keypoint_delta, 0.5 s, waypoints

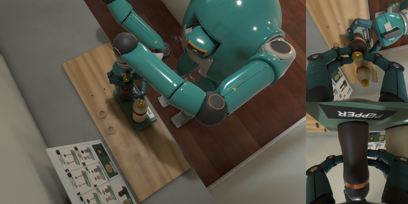R -35 911 372, -66 27 -71, 73 -1 -68, 42, tips 0 -33 131, 12 27 130, -12 26 130. L -28 823 384, 0 100 -1, 97 1 25, 22, tips 0 22 130, 12 -20 131, -12 -15 130. Base. Camera 1010, 8 94 34, 100 -9 0

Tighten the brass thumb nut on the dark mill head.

R500501501511500490489501510t500512496i500491497m500491496 L499500498478501532522501468t500500500i500500500m500496500 B500500500
